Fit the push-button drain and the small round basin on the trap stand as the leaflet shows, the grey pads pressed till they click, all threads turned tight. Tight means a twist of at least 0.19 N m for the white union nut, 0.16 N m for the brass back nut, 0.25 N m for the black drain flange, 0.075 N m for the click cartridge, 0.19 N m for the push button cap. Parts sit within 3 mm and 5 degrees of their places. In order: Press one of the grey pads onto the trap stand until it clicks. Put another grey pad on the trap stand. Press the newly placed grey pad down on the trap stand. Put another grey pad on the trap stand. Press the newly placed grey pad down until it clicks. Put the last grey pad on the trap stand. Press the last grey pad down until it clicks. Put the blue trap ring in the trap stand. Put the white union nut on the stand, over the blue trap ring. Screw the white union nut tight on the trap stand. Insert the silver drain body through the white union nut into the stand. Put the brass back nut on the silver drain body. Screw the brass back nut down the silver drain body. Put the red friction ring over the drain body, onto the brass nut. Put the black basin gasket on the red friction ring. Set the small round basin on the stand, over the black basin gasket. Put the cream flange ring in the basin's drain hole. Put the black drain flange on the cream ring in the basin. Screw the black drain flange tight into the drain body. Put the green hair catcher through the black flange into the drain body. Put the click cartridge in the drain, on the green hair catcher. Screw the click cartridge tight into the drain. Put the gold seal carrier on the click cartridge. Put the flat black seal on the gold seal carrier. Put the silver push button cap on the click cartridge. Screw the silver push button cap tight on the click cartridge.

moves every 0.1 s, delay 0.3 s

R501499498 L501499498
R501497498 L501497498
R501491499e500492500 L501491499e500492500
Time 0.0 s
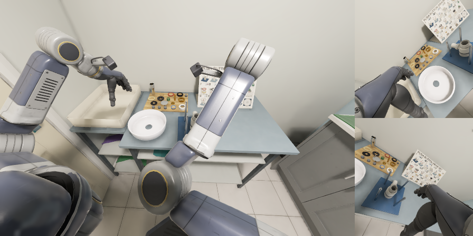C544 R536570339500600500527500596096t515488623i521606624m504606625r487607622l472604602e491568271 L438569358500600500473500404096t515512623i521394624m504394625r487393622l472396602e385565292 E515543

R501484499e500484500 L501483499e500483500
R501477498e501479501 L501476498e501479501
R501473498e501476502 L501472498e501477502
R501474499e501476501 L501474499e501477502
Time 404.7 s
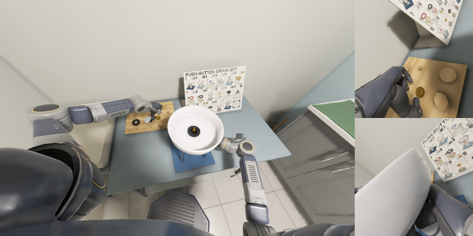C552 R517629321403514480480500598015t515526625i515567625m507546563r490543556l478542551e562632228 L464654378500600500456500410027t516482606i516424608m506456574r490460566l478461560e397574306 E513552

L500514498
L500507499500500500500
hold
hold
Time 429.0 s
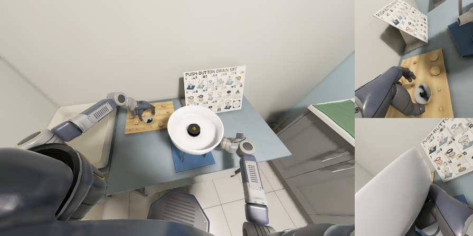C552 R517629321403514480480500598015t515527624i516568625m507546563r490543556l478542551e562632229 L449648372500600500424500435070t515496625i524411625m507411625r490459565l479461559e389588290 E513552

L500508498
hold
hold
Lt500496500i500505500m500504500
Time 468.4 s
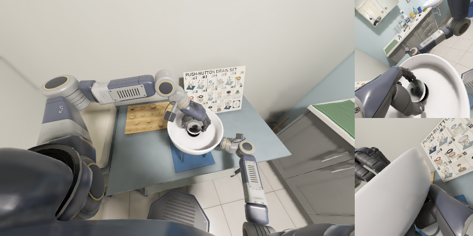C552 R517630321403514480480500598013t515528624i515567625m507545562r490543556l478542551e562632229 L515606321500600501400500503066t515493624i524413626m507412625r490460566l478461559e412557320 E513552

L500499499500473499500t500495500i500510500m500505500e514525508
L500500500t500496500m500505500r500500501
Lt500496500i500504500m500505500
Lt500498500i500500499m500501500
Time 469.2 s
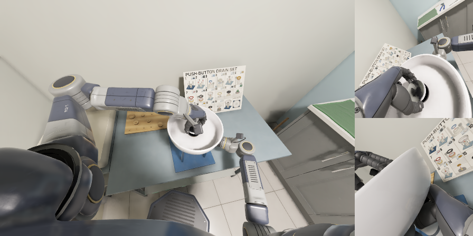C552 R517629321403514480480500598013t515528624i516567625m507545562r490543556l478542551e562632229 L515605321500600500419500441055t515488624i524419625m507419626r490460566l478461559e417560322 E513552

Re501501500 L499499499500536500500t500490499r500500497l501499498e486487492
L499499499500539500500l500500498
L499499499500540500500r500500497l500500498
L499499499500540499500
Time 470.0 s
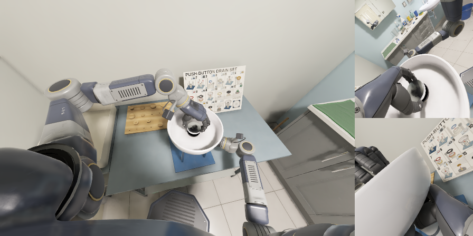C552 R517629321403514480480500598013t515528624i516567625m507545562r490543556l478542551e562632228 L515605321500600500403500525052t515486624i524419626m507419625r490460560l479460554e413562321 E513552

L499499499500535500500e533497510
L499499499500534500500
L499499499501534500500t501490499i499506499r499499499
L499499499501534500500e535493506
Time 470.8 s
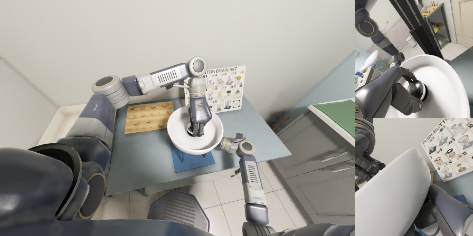C552 R517629320403514480480500598013t515528624i516567625m507545562r490543556l478542551e561631228 L515605321500600500485500599052t515487624i524420625m506420625r490458556l478458551e441564329 E513552

Lt500493500i499504500m500503500
Lt500498500i500501500m500501500
Lt500501500i500499500m500499500
Lt500502500i500498500m500498500
Lt500503500i500496500m500496500
Lt500503500
Li500498500r500501501l500501501
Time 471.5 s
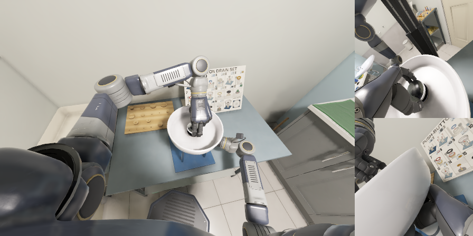C552 R517629321403514480480500598013t515528624i516567625m507545562r490543556l478542551e562632228 L515605321500600500489500599055t515488624i524419625m506419626r490458556l478458551e444564329 E513552

Lr500503503
L500500499500493500500t500503500i500497500m500497500r500501506l501502505
L499500499501472500500r500501505l501501504e475503497
L498500499501453500500i500498500l501502504
L498499499500445500500r500500502l500501504e449504488
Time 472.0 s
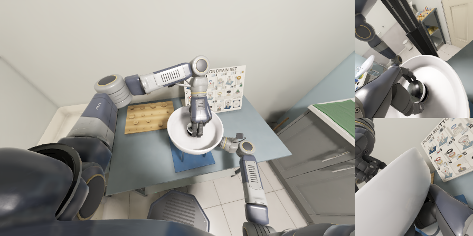C552 R517629321403514480480500598013t515528624i516567625m507545562r490543556l478542551e562632228 L515605321500600500489500599061t515491624i524415625m506415626r490459557l478459552e444564329 E513552

L499499498499444499500t500498500i500501500m500501500r500500504l500500504
L499499498500445499500t500493500i500503500m500503499r500500503l500499502e456492484
L500499498500451499500t500494500i500505500m500505500r500500503l501500501e464478486
L500499498500471499500t500495500i500505500m500505500
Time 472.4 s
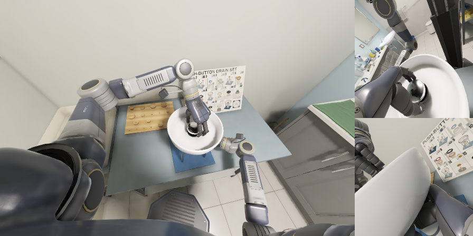C552 R517629320403514480480500598013t515528624i516567625m507545562r490543556l478542551e562632228 L515606321499600501435499576066t515494624i524413625m506413625r490460562l479461557e428566326 E513552

L500499498500491499500t500496500i500505500m500505500e494490498
Re501503500 Lt500496500i500505500m500499500
Lt500498500i500501500m500501500
Lt500494500i499502500m500503500r500499498l500499499
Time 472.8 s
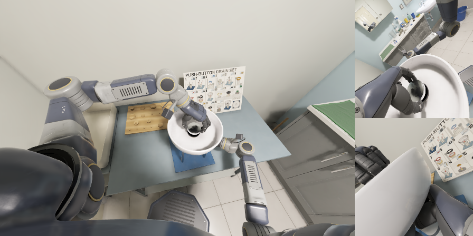C552 R517630321403514480480500598013t515528624i516567625m507545562r490543556l478542551e562632229 L515606321500600500402500520056t515488624i524417625m506416625r490460566l479461559e414560321 E513552

L499500499t500490499i499504500m500506499r500500497l500500497
Ll501500497
L500500500500503500500t500490499i500506499m500506499r500500497l501500497
L500500500500516500500m500506499r500500497l501499497
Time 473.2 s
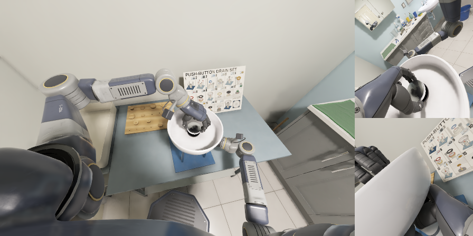C552 R517629321403514480480500598013t515528624i516567625m507545562r490543556l478542551e562632228 L515605321500600500402500519054t516487624i524419625m506416625r490460566l479461559e413558321 E513552

L499499500500528500500
L499499499500533500500r500500497l500500498
L500500499500535500500t498491499i499506500l500500498e528507511
L500499499500535500500
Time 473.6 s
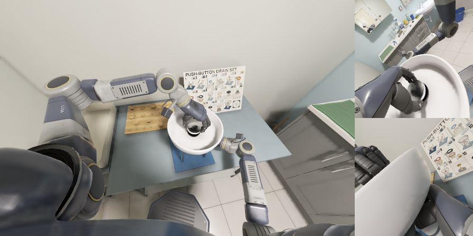C552 R517629321403514480480500598013t515528624i516567625m507545562r490543556l478542551e562632229 L515606321500600500404500529052t516485624i524419625m506417625r490460562l479461555e415560322 E513552

L499499499501531500500r500499497l500499498
L499499499500518500500
L500499499500506500500
hold
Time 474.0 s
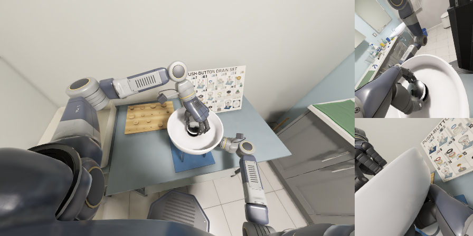C552 R517629321403514480480500598013t515528624i516567625m507545562r490543556l478542551e562632229 L515605321500600500431500572052t516485624i524419625m506417625r490460559l479460553e426564326 E513552

Lt497491499r500498499l500499499
Lt498494500i500504500m500504500r500499499
Lt499498500i500501500m500501500r499500500l500500501
Lt500501500i500499500m500499500r500501501l500501501
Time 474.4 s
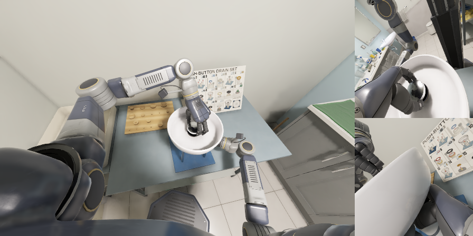C552 R517629321403514480480500598013t515528624i516567625m507545562r490543556l478542551e562632228 L515605321501600500443501583052t517485624i523419625m506418625r490459557l479459552e430565327 E513552

Lt500502500i500498500m500498500
Lt500503500i500496500m500496500
Li500497500m500497500
L499500499i500499500m500499500
Lt499502500m500501500r500501504l501501503
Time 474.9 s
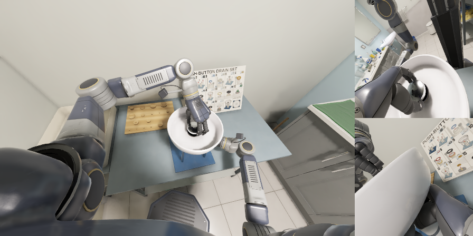C552 R517629321403514480480500598013t515528624i516567625m507545562r490543556l478542551e562632228 L515605321501600500443500582056t517488625i523417626m506416625r490459557l478459552e430565327 E513552

L499500499500495500500t499504500i500498500m500499500
L499500499500474501500e476497493
L499500499500454500500t499501500i501500500m500501500r499499504l500500502
L498499498501449500500i500501500e460486485
Re502498501 L499498498500452499500t499500500i500500499m500501500r500500504l500500505e469469487
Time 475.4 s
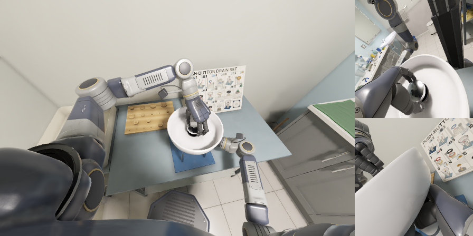C552 R517629321403514480480500598013t515528624i516567625m507545562r490543556l478542551e562632228 L515605321500600500441500581061t516491625i523415626m506414625r490460560l479460554e429565326 E513552

L500499498500466499500t499492500i500505500m500505500
L500500498500485499500t500492500i500505500m500505500
Lt500497500i500506501m500501500r500500501
Lt500502500i500505500m500499500
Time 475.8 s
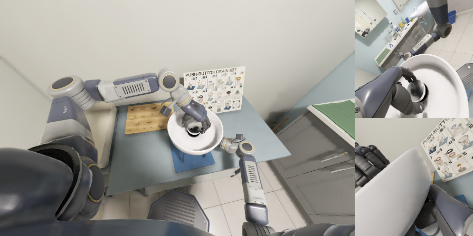C552 R517630321403514480480500598013t515528624i516567625m507545562r490543556l478542551e562632228 L515606321499600500403499523062t515492625i524415625m506415625r490459564l478461557e414558321 E513552

Lt500498500i500501500m500503500l500500499
Lt500492499i499503499m500505499r500500497l500500497
Lt501490499i499504500m500506499l501500497
Lt501490499i499506500m500507499r500500497
L500499500500512500500i500507500r500500497l501499498
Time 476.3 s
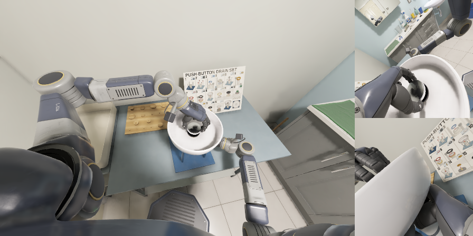C552 R517630321403514480480500598013t515528624i516567625m507545562r490543556l478542551e562632229 L515606321500600500401500510055t515487625i524419626m506417626r490460566l478461559e412555320 E513552

L499499500500531501500t500491499r500500497l501500498e517518509
L499499499500539500500l500500498
L499499499500538500500t497491499r500500497l500500498e526513511
L499499499501536500500
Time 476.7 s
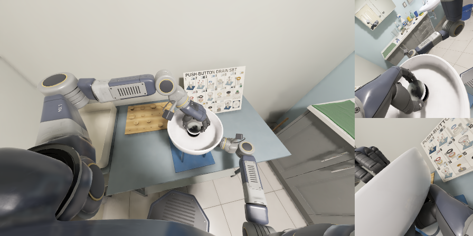C552 R517630321403514480480500598013t515528624i516567625m507545562r490543556l478542551e562631229 L515606321500600500403500524052t517486625i524419626m506418625r490460562l479460556e413557321 E513552

L499499500501535500500t495491499i500507499r500499497l500499498
L500499500500525500500e526500508
L500499500500512500500
Lm500504499r499499499l500499498
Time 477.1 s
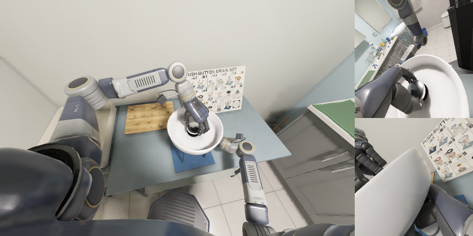C552 R517629321403514480480500598013t516528624i516567625m507545562r490543556l478542551e562632228 L515606321501600500431500572052t518486625i524419626m506419625r490460559l479460554e423563325 E513552

hold
hold
Lt498496500i500503500m500502500l500500501
Lt500501500i500499500m501500500r501501500
Lt500502500i500498500m500498500
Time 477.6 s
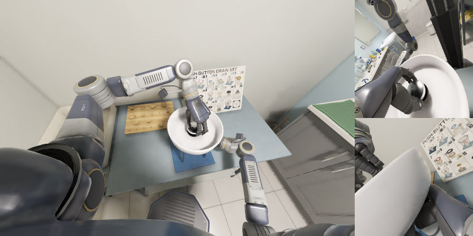C552 R517629321403514480480500598013t516528624i516567625m507545562r490543556l478542551e562632228 L515605321501600500444501583051t516485625i524419625m506419625r490459557l478458551e430563327 E513552

Lt500503500i500497500m500497500
Rt503536485i506464483 Lt500504500i500497500m500496500
Lt500503500
Lt500503500m500499500r500500502l500501501
Lt499502500i499500500
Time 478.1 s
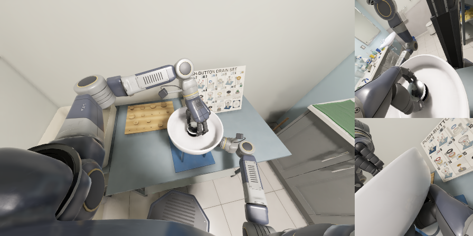C552 R517629321403514480480500598013t516528624i516567625m507545562r490543556l478542551e562632228 L515605321501600500444500583056t516488625i525417626m506417626r491459557l478458552e430563327 E513552

L499500499500486501500t499503500i499498500m500498500r499500505l501502503
L499500499500465501500l500501503e471497491
Rt504535486 L499500498501453500500e460490486
L499499498501450499500r500500502l500500502e464481486
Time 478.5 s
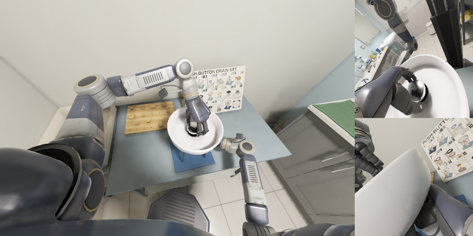C552 R517629321403514480480500598013t515528624i515567625m507545562r490543556l478542551e562632228 L515605321500600500442500581062t516491625i524415626m506415626r491460559l478459553e430563327 E513552

L499498498500454499500r500500502e474468487
L500499498500460499500r500500502l501500502e483460489
L500499499500463499500t499501500m500501500r500500503l501501503
L500500498500465499500t499500500i500501500
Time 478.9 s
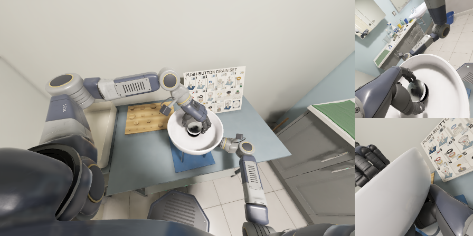C552 R517629321403514480480500598014t515528624i515567625m507545562r490543556l478542551e562631228 L515606321499600500403499525065t516493625i524413626m506413626r490460563l478460556e416558322 E513552

Rt504535486i506465484 L500500498500466500500t500495500i500503500m500503500r500499500l501500500e508485501
L500500498500466500500t500500499i500501500m500501500r500500501l500500501e511513509
L501499499500474499500t500496500i500502500m500503500r500500499l500500499e510520510
L500498500500488499500i500504500m500504500r500501501l500500501
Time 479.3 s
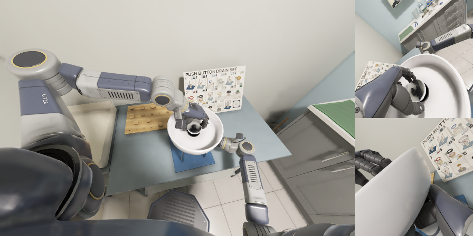C552 R517629321403514480480500598014t515528624i515567625m507545562r490543556l478542551e562632229 L515605321500600500404500471065t515494625i524413626m506414626r490460566l479461559e412541318 E513552

Lt500495500m500505500
Li500505500m500505500
L500500498500500501500t500496500i499500500m500504500
Lt500499500i500501500m500501500
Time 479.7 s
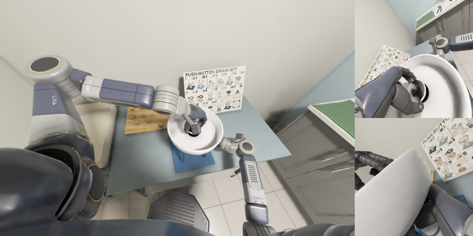C552 R517629321403514480480500598014t515528624i515567625m507545562r490543556l478542551e562632229 L515605321501600500417501444057t515490625i524417626m506417626r490460566l479461559e416545321 E513552

L499500499t500494500i500503500m500503499r500499498l500500498
Lt501490499i500506499m500504498r500500497
L499500499500509500500t501491499l501500497e495495496
L499500499500524500500t501490499i499506500m500506499r500500497l501499497
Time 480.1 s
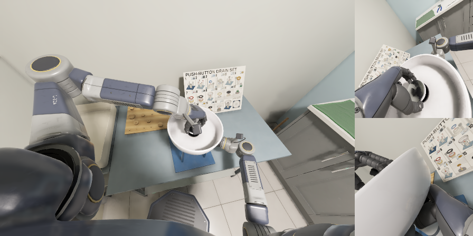C552 R517629321403514480480500598014t515528624i515567625m507545562r490543556l478542551e562632228 L515606321500600500417500444055t515488625i524417626m506419626r490460566l479461560e416545321 E513552

L499499499500533500500t499491499i499506500r500500497
L500499500500536499500t496491499r500500497l500500498
L500499500500537499500t492492499m501507499r500500497l500500498e499541503
L500499497500537499500e507556505
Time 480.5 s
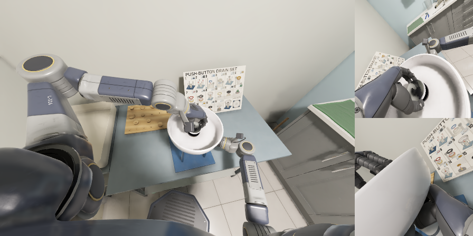C552 R517629321403514480480500598013t515528624i515567625m507545562r490543556l478542551e562632229 L515605321499600500407499464052t519486624i524419625m505420625r490460563l479460556e414544320 E513552

L500499495500537500500t497492499m502505499r500499497l500499498e518549507
Rt503535486i505467485 L499499494499537500500
Rt503534486 L498499494499537501500
Ri505468486 L497499494500536501500r500499498l500499498
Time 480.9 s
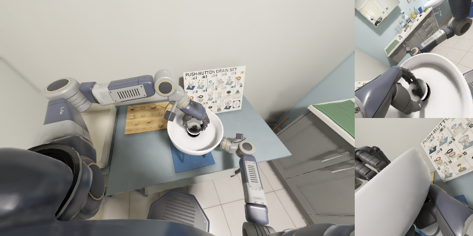C552 R517630320403514480480500598014t515527625i515566625m507545562r490543556l478542551e562632228 L515606322500600501401500517050t515485624i523418626m505422625r490460559l479460554e412561320 E513552

Rt503535486i504467485 L498499498500535500500e528501510
Rt503536485i504465484 L499499500500534500500
L499500500500523501500t497491499r499498499
Ri506467485 L498499499
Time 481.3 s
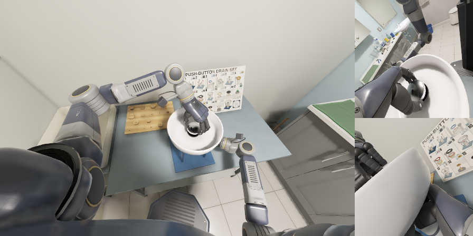C552 R517629321403514481480500598014t515527625i516566625m507545562r490543556l478542551e561632228 L515605321500600500424500565052t517487624i523419625m506419625r490459557l478459552e423569324 E513552

hold
hold
Rt503535486 L496499498t500493499i500505499m501504499
Lt500498500i500502500m500502500
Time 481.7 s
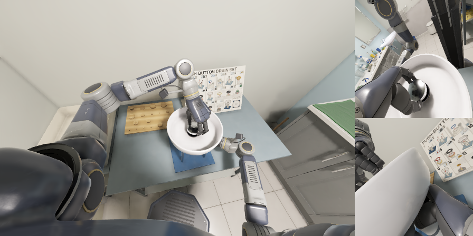C552 R516629320403514480480500598014t515527625i515566625m507545562r490543556l478542551e561632228 L515606321500600500443500582051t514486624i523419626m505420625r490457556l478458551e431569326 E513552

Rt503534487i506468486 Lt500501500i500499500m500499500
Lt500502500i500498500m500498500
Lt500503500i500497500m501497500
Lt500503500i500496500m501498500
Li500498500
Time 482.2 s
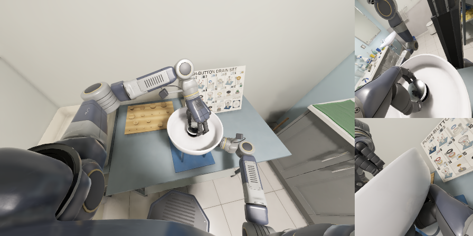C552 R516629320403514480480500598014t515527625i515566625m507545562r490543556l478542551e561632228 L515606321500600500443500582054t513487624i523418625m505418625r490457556l478458551e431569326 E513552

Li500501500
L500500499500497500500t501504500i500499500m500497500r500501501l500500501
L499500499500478500500i500498500r500502504l500500503e479500494
L499500499501456500500t501501500i500501500m501500500r500501503l500501503
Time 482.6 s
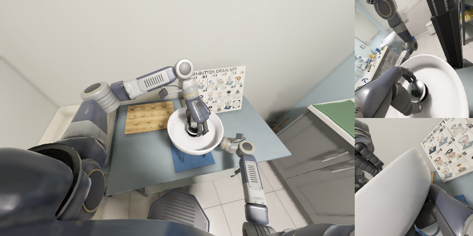C552 R517629321403514480480500598014t515527625i515566625m507545562r490543556l478542551e562632228 L515605321500600500444500583060t513490624i523414625m506415625r490457556l478458551e431569326 E513552

L498499499501449500500t501499500i500501500r500501507l501502505e460494486
L499498498500451499500l501501503e467481488
L500499498500463499500t501495500m500505500r500501506l501501505
L501499498500482499500t501495500m500505500
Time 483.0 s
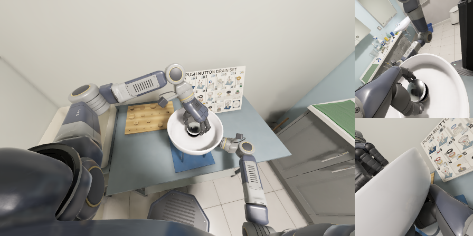C552 R517629321403514480480500598014t515527625i515566625m507545562r490543556l478542551e561632228 L515606321499600501414499551064t514493624i523414625m506414625r490459559l478459554e423569324 E513552

Lt500495500m499500500e498495499
Lt500496500m500499500
Lt500499500i500501500m500502499
Lt500495500i500503500m500505499r500500499l500500499
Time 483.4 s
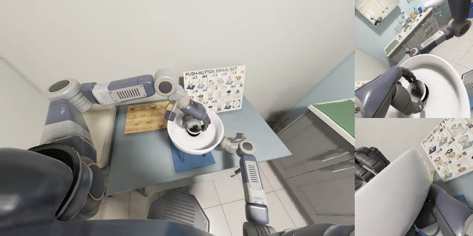C552 R517629321403514480480500598014t515527625i515566625m507545562r490543556l478542551e562632229 L515605321500600500400500510058t515488624i523415625m507417626r490460566l479461559e413562321 E513552

Lt500491499i500505500m500507499r500500497l500500497
Lt500490499l501500497
L499500499500511500500t500490499i500504500m500507499r500500497
L499500499500529500500t500490499r500500497l501499498
L500499499500539500500i500504500l501499498
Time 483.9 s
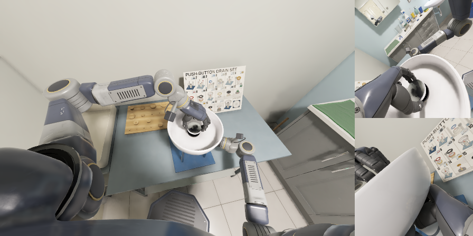C552 R517629321403514480480500598014t515527625i515566625m507545562r490543556l478542551e562632228 L515605321500600500400500510054t515486624i523417625m506417625r490460565l478461558e413562320 E513552

L500499499500538500500t497491499r500500497l500500498e527507511
L499499499500536500500i500507499r500500497l500500498
L500499500500535500500
L500499500500527500500t493491499i500504500r500499497l500499498e525497508
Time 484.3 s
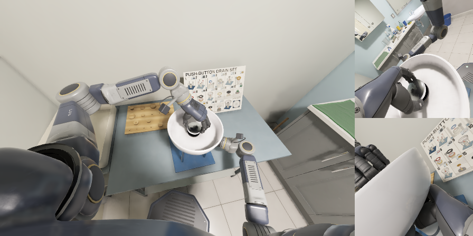C552 R517629321403514480480500598014t515527625i515566625m507545562r490543556l478542551e562632228 L515606321500600500410500544052t517485624i523416626m506419625r490460561l479460555e418567322 E513552

L499499499500513500500
hold
Lr500499499l500499499
L498499498501501501500
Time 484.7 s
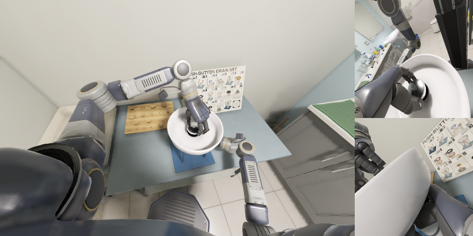C552 R516629320403514480480500598014t515527625i515566625m507545562r490543556l478542551e561632228 L515605321501600500441501581051t517485624i524418625m505419625r490460558l478460553e429567326 E513552

L498499498
Lr500499499
Lt498496500i500502500m501503500
Lt500499500i500500501m500501500r500501500
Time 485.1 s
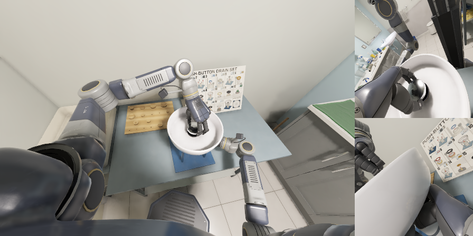C552 R517629320403514480480500598014t515527625i515566625m507545562r490543556l478542551e561632228 L515605321501600500443501582051t516485624i524418626m505419625r490459557l478458551e430567326 E513552

Lt500501500i500498500m500498500r500501501
Lt500503500i500497500m500497500
Lt500504500i500496500m500497500
L499499499500500500500t500508500i500495500m501495500r500500502l500501501
Lt499506500i500499500r500501504l500500503
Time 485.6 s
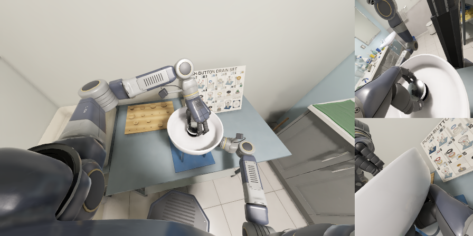C552 R517629321403514480480500598014t515527625i515566625m507545562r490543556l478542551e561632228 L515605321500600500444500583055t516486625i524416626m504417625r490459557l478458551e430567327 E513552

Lm502498500l500501504
Lr500501506
Lm501501500l501502505
Lr500499503l501502503
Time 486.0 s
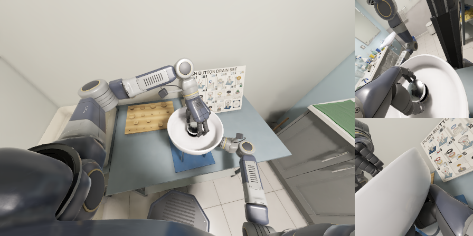C552 R517629321403514480480500598014t515527625i515566625m507545562r490543556l478542551e562632228 L515605321500600500444500583066t516493625i524412626m505412625r490460560l478459553e430567327 E513552

Lr500500502l501501503
hold
Rt501518495i502483495 L499491499l500500501
Rt500499500i500499500 L499476499l500500501
